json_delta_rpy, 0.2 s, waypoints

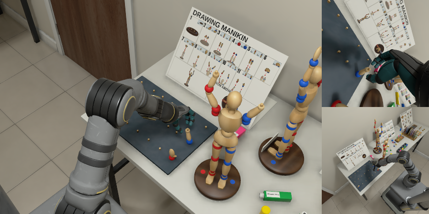R 529 119 901, 10 -25 -96, 99 6 8, 29, tips 13 18 104, 20 60 106, 6 61 105. Base. Camera -60 -376 1885, 45 47 -76, 71 -70 -1

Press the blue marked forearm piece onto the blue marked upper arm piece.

{"arm": {"position": {"x": 1.4, "y": -2.1, "z": -7.4}, "rotation": {"roll": -0.2, "pitch": 0.0, "yaw": -0.3}, "grip": 0.36, "thumb": {"thumb_x": 0.3, "thumb_y": 0.5, "thumb_z": 0.0}}, "base": {"forward": 0.0, "left": -0.2, "turn_left": 0.0}}
